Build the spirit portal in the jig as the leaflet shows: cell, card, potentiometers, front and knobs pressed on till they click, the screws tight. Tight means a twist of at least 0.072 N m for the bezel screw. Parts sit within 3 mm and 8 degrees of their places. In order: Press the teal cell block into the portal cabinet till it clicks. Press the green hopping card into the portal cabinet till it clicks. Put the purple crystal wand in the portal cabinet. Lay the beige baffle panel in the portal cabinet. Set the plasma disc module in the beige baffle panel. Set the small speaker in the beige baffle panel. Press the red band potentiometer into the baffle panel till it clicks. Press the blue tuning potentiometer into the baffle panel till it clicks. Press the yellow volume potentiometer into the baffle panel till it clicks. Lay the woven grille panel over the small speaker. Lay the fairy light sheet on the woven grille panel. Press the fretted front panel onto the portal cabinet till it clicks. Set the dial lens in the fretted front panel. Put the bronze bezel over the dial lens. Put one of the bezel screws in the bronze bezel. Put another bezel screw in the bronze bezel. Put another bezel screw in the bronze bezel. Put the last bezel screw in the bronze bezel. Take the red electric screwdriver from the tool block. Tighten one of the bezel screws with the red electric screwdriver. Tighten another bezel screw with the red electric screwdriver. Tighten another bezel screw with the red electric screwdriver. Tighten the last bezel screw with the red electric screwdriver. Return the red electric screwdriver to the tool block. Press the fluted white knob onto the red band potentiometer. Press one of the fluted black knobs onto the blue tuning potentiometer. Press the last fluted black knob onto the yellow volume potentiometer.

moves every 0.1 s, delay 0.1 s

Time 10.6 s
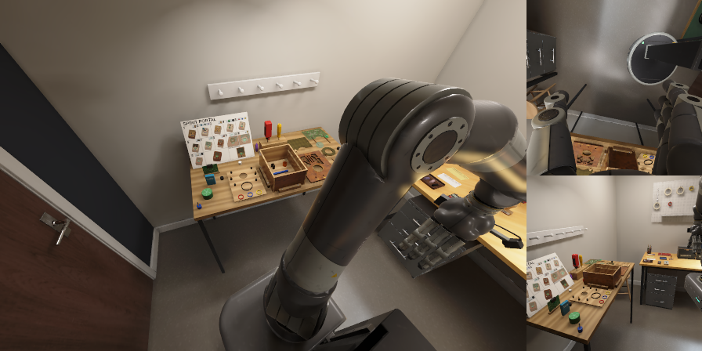C545 R626638315500600500414500449152t500408676i530590678m500590678r470590678e536532297 E470545

hold
B500500497
B500500491
B500500481
B500500471
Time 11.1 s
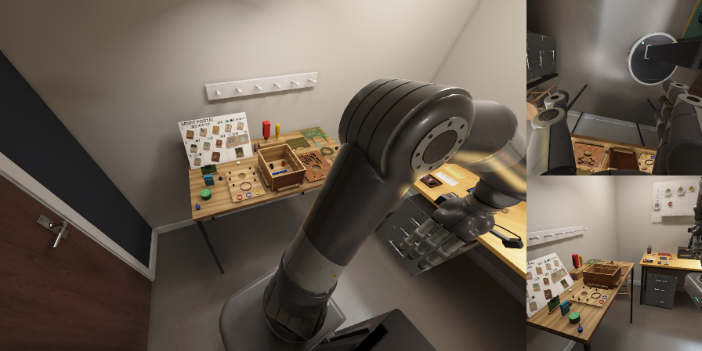C545 R626638315500600500414500449152t500408676i530590678m500590678r470590678e536532297 E470545

R500500499 B500500462
B500500454
B500500447
B500500440
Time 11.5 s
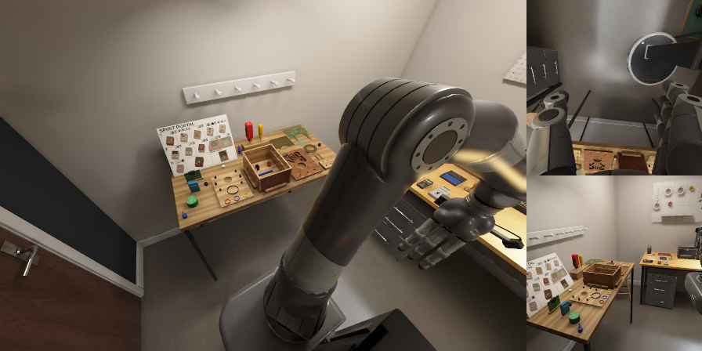C545 R626638315500600500414500449152t500408676i530590678m500590678r470590678e536532298 E470545

R501500499 B500500435
B500500429
B500500426
B500500423
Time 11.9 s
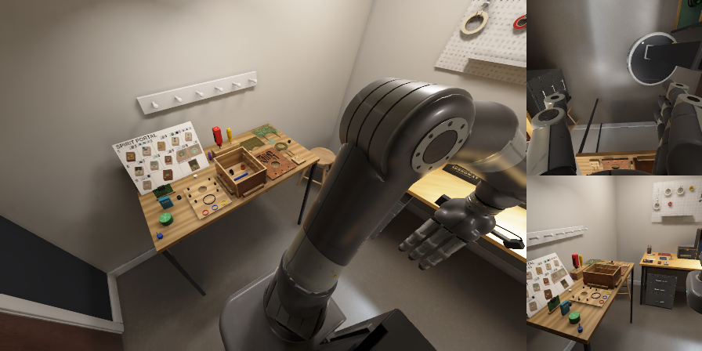C545 R626638314500600500414500449152t500408676i530590678m500590678r470590678e535532298 E470545

B500500421
B500500419
B500500421
B500500423
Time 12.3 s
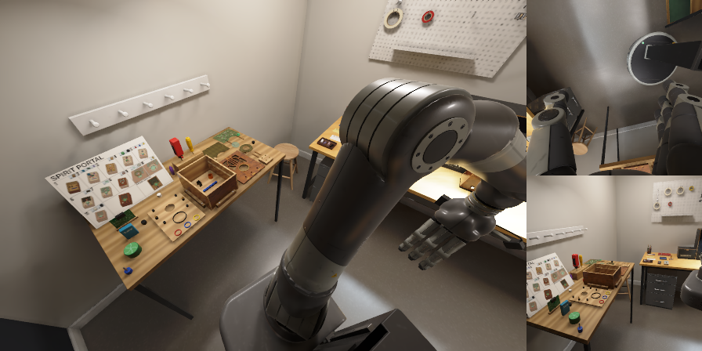C545 R626638314500600500414500449152t500408676i530590678m500590678r470590678e535532298 E470545

B500500425
B500500428
B500500434
B500500440
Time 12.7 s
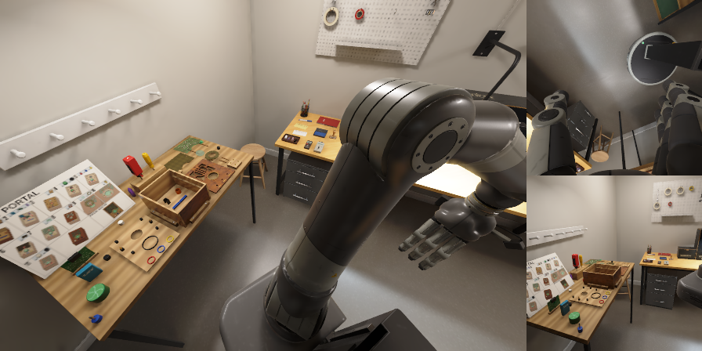C545 R626638314500600500414500449152t500408676i530590678m500590678r470590678e536532298 E470545

B500500447
B500500454
R499500501 B500500462
B500500471
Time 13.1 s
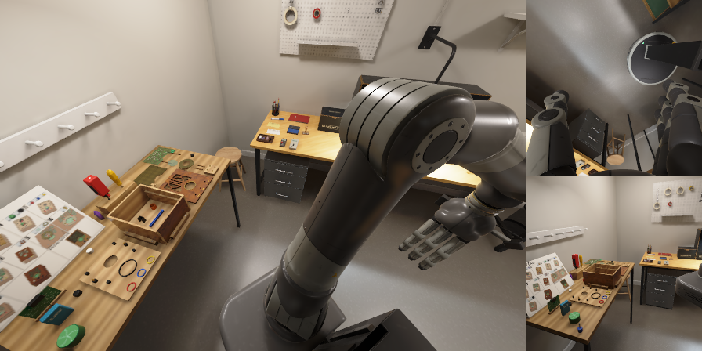C545 R626638314500600500414500449152t500408676i530590678m500590678r470590678e536532298 E470545

B500500480
B500500490
B503500497
B510500500
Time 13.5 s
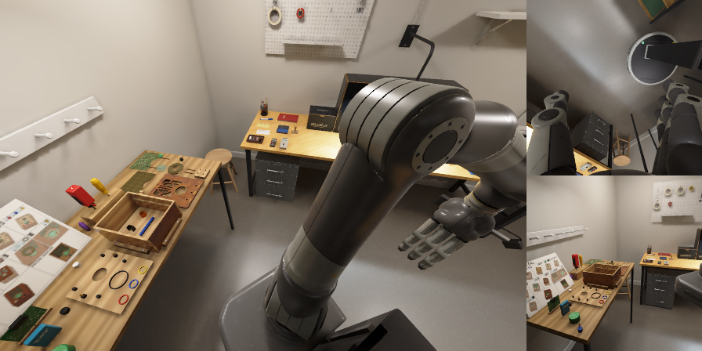C545 R626638315500600500414500449152t500408676i530590678m500590678r470590678e536532297 E470545

R499499502 B521500501
B532500501
B542500500
B550500500
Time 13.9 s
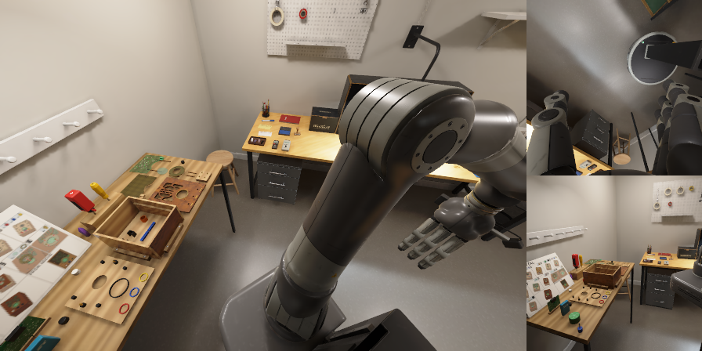C545 R626638315500600500414500449152t500408676i530590678m500590678r470590678e537532296 E470545

B557500500
B562500500
B564500500
B566500500
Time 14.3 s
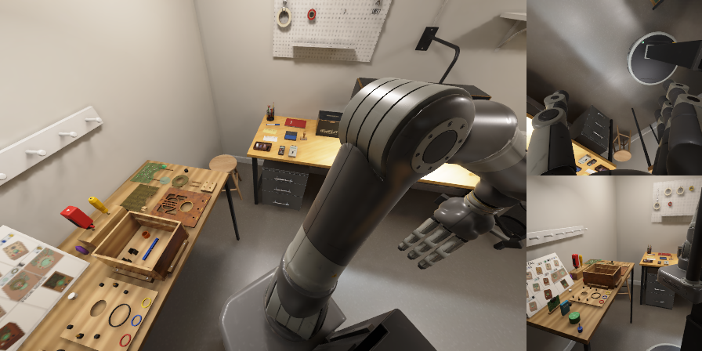C545 R626638315500600500414500449152t500408676i530590678m500590678r470590678e538532294 E470545

B565500500
B561500500
B556500500
B549500500
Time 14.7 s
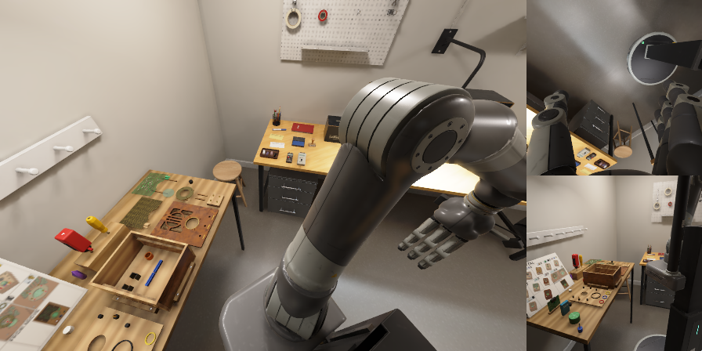C545 R626638315500600500414500449152t500408676i530590678m500590678r470590678e538532294 E470545

B541500500
B532500500
B522500500
B510500500
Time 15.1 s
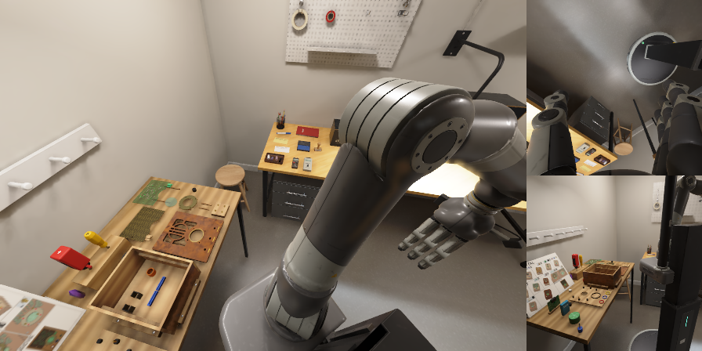C545 R626638315500600500414500449152t500408676i530590678m500590678r470590678e537532296 E470545

B502500504
B499500513
B500500525
B500500536
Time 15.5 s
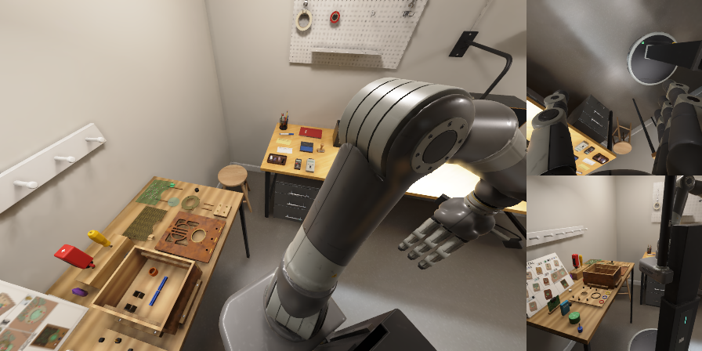C545 R626638315500600500414500449152t500408676i530590678m500590678r470590678e536532298 E470545

R499500501 B500500546
B500500555
R500500500 B500500563
B500500569
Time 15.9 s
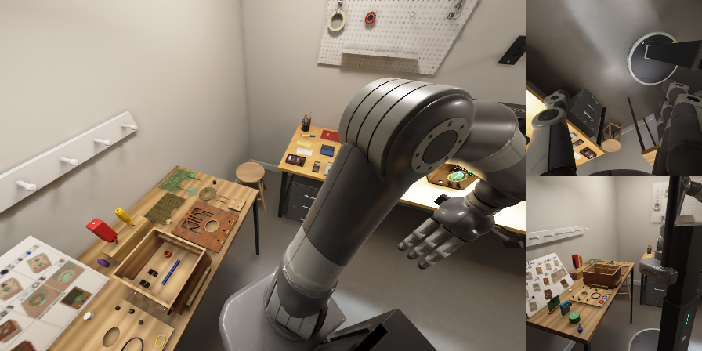C545 R626638315500600500414500449152t500408676i530590678m500590678r470590678e537532297 E470545

R499500501 B500500573
B500500576
B500500577
B500500576
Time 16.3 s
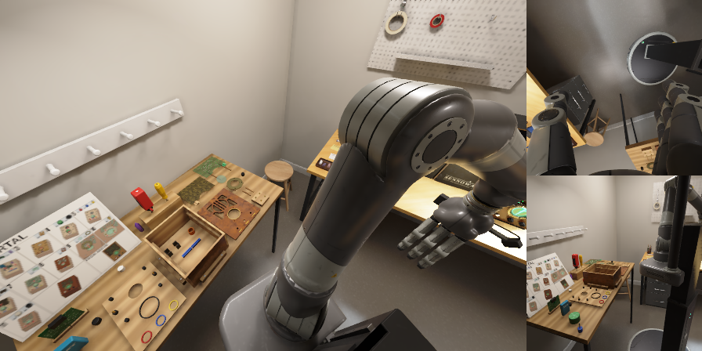C545 R626638315500600500414500449152t500408676i530590678m500590678r470590678e537532297 E470545

B500500573
B500500569
B500500563
B500500554
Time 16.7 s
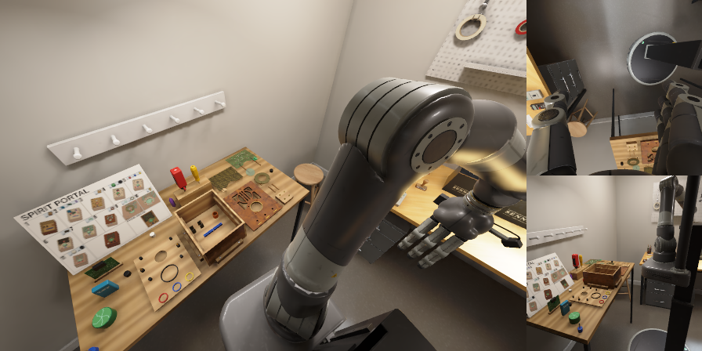C545 R626638315500600500414500449152t500408676i530590678m500590678r470590678e537532297 E470545

B500500545
B500500535
R500500499 B500500524
R501500499 B500500513
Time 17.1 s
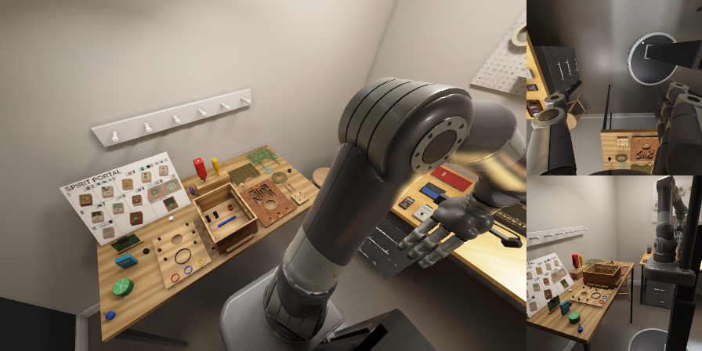C545 R626638315500600500414500449152t500408676i530590678m500590678r470590678e537532297 E470545

R501500499
hold
hold
hold
hold
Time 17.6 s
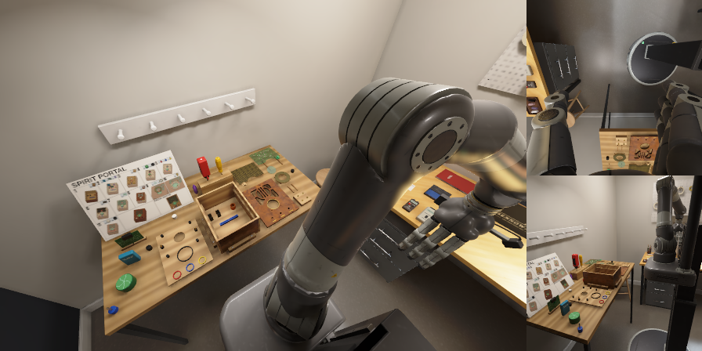C545 R626638315500600500414500449152t500408676i530590678m500590678r470590678e536532297 E470545

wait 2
E509502
E532507
E562513
E583518
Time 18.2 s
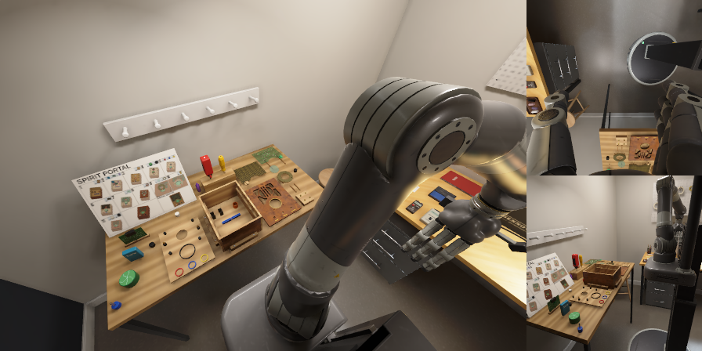C545 R630638310500600500412500453152t500408676i530590678m500590678r470590678e539531296 E472546

E585518
E564514
hold
hold
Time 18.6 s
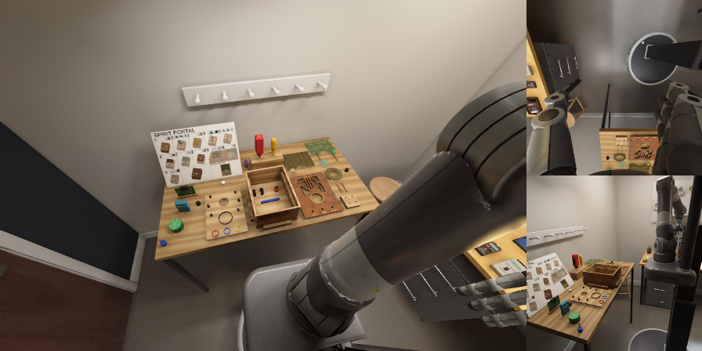C550 R649636261500600500401500485152t500408676i530590678m500590678r470590678e559530279 E492550

hold
hold
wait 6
Ri500502499r500502499
Ri500511495r500511495
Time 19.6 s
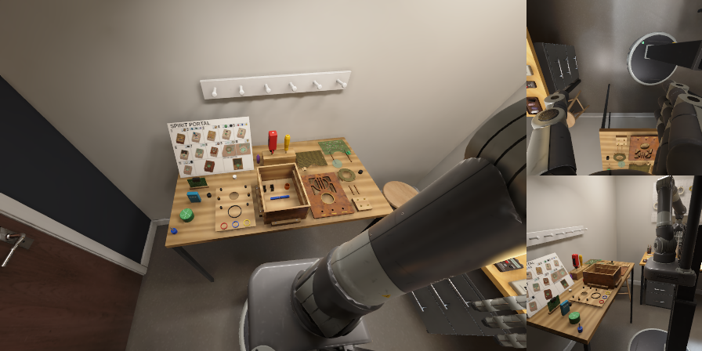C550 R651636254500600500401500490152t500408676i530590678m500590678r470590678e562530276 E495550

Ri500517491r500517491
Ri500523487r500523487
Ri500521487r500521487
Ri500519487r500519487
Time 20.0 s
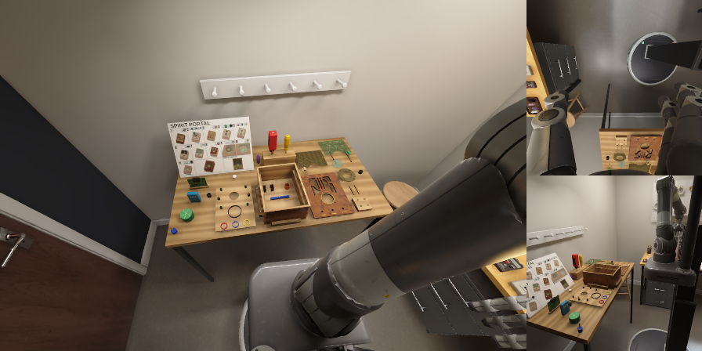C550 R651636254500600500401500490152t500407676i530610668m500590678r470610668e562530276 E495550

hold
hold
hold
R494501506500495500500t500509500i500501499m500492500r500501499
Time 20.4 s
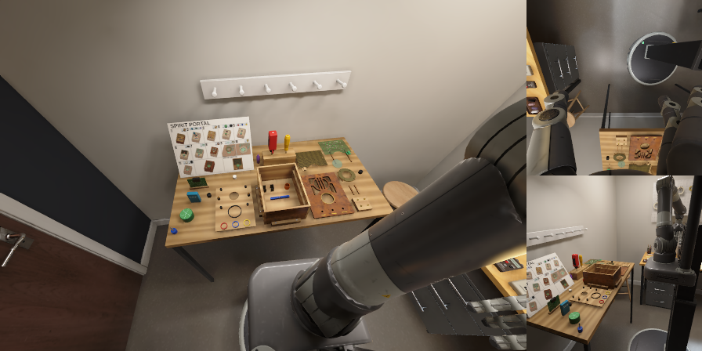C550 R651636254500600500401500490152t500407676i530624658m500590678r470624658e562530276 E495550

R486502512500489500500t500512500m500488500
R479502518500484500500t500511500m500489500
R475502521500480501500t500509499m500490499
R470503526500477501500t500508499m500489499
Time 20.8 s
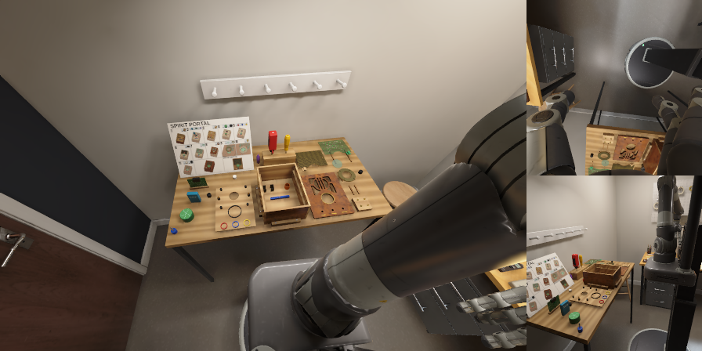C550 R644637260500600500404500471136t500419676i530624657m500578679r470624657e556528273 E495550

R466504529500473502500t500507500m500489500
R463504531501471502500t500507500m500488500
R463505532501471502500t500507500m500488500
R463505531500471502500t500507500m500488500
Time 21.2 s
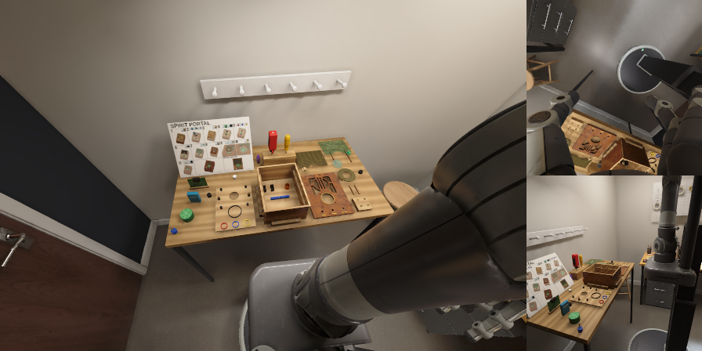C550 R629639272498600500424499435114t500427676i530624657m500564678r470624657e544525264 E495550

R463505531500472503500t500508500m500488500
R463505531500472503500t500508499m500488500
R463506531500471503500t500509500m500488500
R462506531499471503500t500509500m500488500
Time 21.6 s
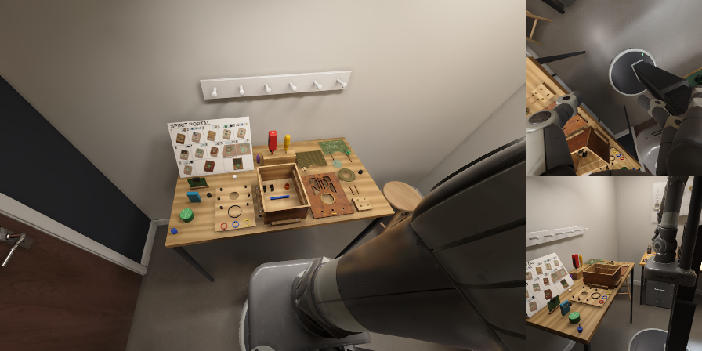C550 R612641286496600498460496408091t500435676i530624657m500550678r470624657e535525256 E495550

R461506531499471503500t500510500m500488500
R462506530499471503500t500510500m500488500
R461506530499471503500t500510500m500488500
R460507530498471502500t500511500m500495500
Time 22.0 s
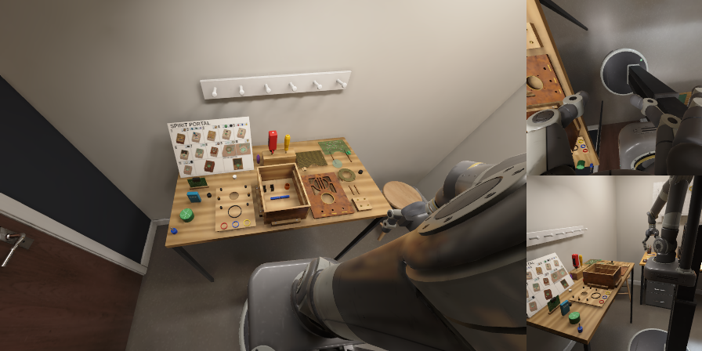C550 R595644299494600493504493400067t500446676i530624657m500536678r470624657e532525251 E495550

R459508529498472502500t500511500m500495500
R458508528498472502500t500512500m500497500
R458508527499471501500t500512500
R457508527499471500500t500512500m500498500
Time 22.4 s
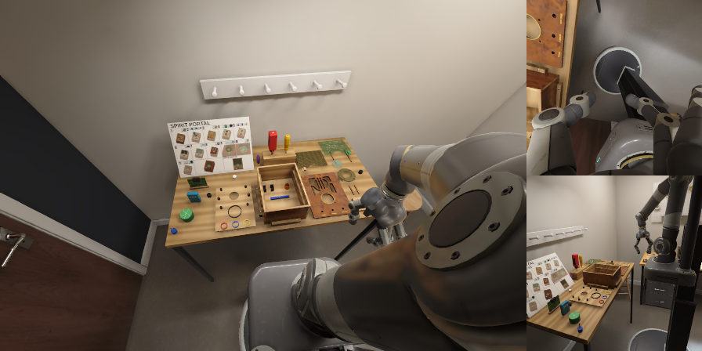C550 R576647311498599486547489413049t500458676i530624657m500530678r470624657e532525251 E495550

R455508526499471500500t500504499m500493498
R453509525500471500500t500515495i500496504m500475491r500496504
R453509525501471500500t500504499i500500499m500497499r500500499
R451508524501471499500t500515496i500497503m500486495r500497503
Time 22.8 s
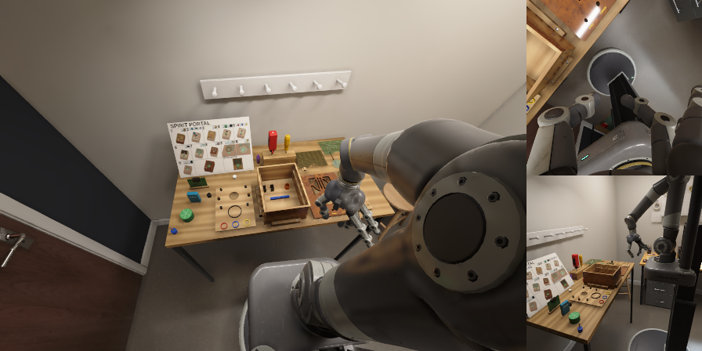C550 R557651322506599485581487443023t500469674i530623659m500516674r470623659e533525254 E495550

R450509524501472499500t500498502i500502498m500514505r500502498
R448510523502472499500
R446510523503471500500
R445509522503471501500i500504497m500506501r500504497
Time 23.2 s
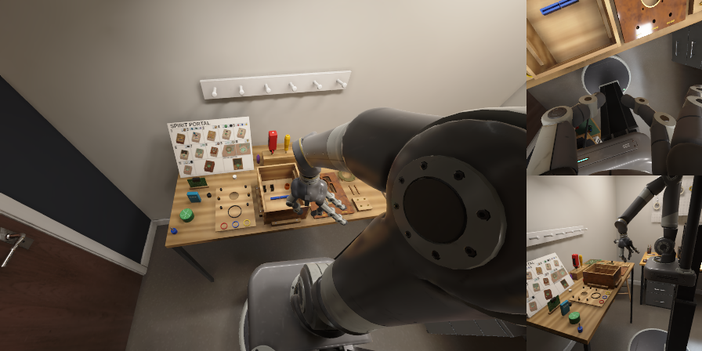C550 R534655332514599491597484483030t500471675i530622660m500525677r470622660e533524262 E495550

R444509522503471501500
R442509522503471501500i500503497r500503497
R441510521503472501500
R441510521503473502500
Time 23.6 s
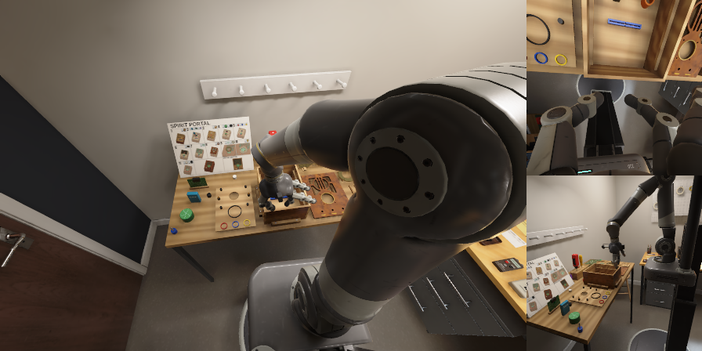C550 R509659342517599501595484527035t500469676i530625657m500528678r470625657e529525272 E495550

R441509521503473502500
R441509521502473502500
R440509521501474502500
R441509521501474503500
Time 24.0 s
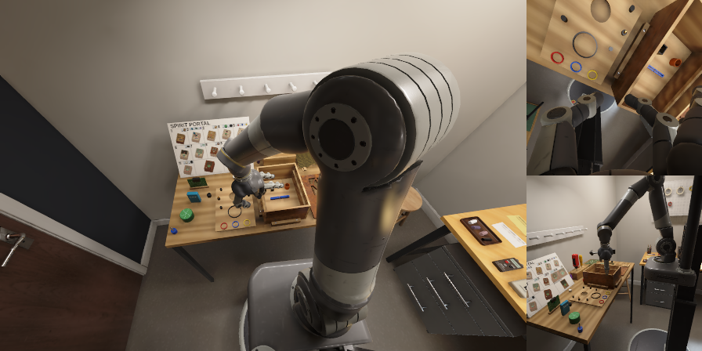C550 R483663350513599509576484563035t500469676i530625657m500528678r470625657e522528286 E495550

R441510521501474503500
R441509521501475502500
R441509522501476501500
R441510521500476501500
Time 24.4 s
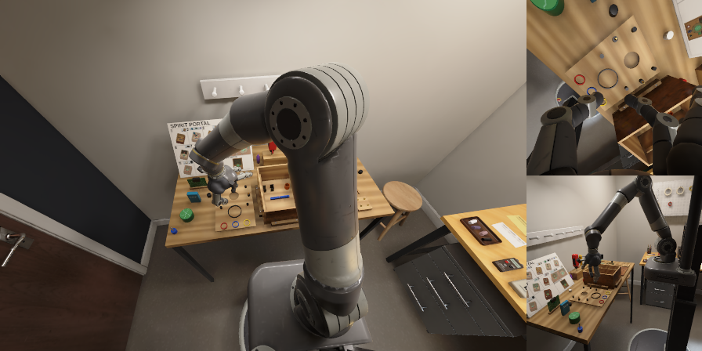C550 R457667358507599514546485587035t500469676i530625657m500528678r470625657e513534301 E495550

R441510521500476501500
R443510521500476501500
R446511520500478501500
R452511519500481501500
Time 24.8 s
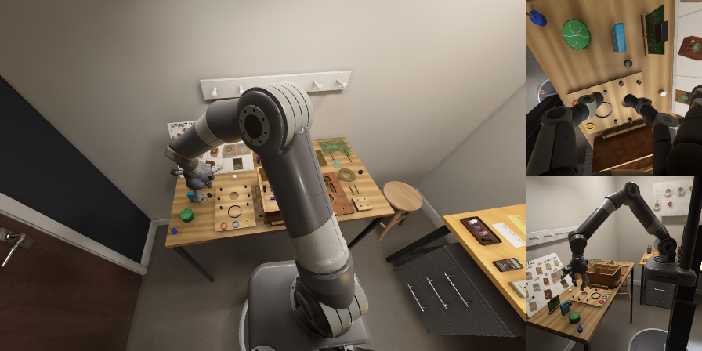C550 R431672366502599514511486598035t500469676i530625657m500528678r470625657e501546314 E495550

R458511517500483501500
R466511514501486501500
R474511511501490501500
R484511508501494501500e492516511
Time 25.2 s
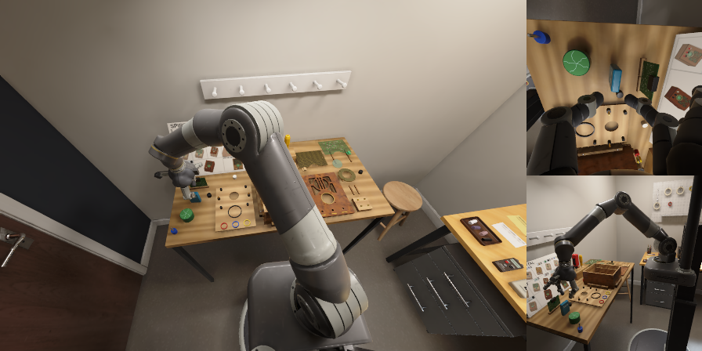C550 R413677372499599513487487598035t500469676i530625657m500528678r470625657e491558323 E495550

R492510505501497501500
R498506503500499500500
hold
hold
